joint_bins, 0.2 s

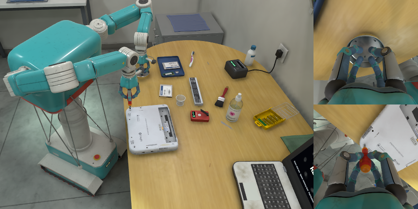R joints 124 35 -94 91 119 -78 135, 443 -22 877, 0 -2 -100, 52 -85 1, 17, tips 0 -15 121, 14 0 122, 0 14 122, -16 0 122. L joints 81 87 -70 140 -85 81 16, 333 292 775, 0 0 -100, 58 -82 0, 22, tips 0 18 123, 18 0 123, 0 -18 123, -18 0 123. Torso joints 250. Base. Camera 921 -764 1674, -30 65 -69, 90 44 3

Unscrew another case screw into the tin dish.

126 128 128 128 127 129 130 4 128 127 130 129 129 130 129 129 130 127 129 130 128 128 128 128 128 128 128 44 128 128 128 128 128 128 128 128 128 128 128 128 128 128 128 128
